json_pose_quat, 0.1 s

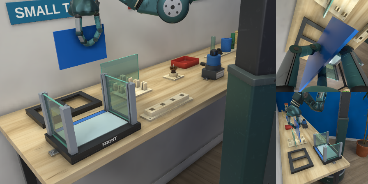R 268 455 1073, -1 1 -100, -84 -54 0, 0, tips 0 -12 149, 5 3 147, -6 3 147. Base. Camera -608 411 1238, 92 -12 -38, -16 -99 -6
{"arm": {"position": [0.268, 0.455, 1.073], "rotation": [0.003, -0.876, 0.481, 0.007], "gripper": 0.000, "thumb": [0.000, -0.012, 0.149], "index": [0.005, 0.003, 0.147], "middle": [-0.006, 0.003, 0.147]}, "base": [0.000, 0.000, 0.000]}

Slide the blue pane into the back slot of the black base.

{"arm": {"position": [0.214, 0.468, 1.080], "rotation": [0.007, -0.876, 0.481, 0.016], "gripper": 0.020, "thumb": [0.000, 0.011, 0.134], "index": [-0.019, -0.011, 0.126], "middle": [0.018, -0.011, 0.126]}}
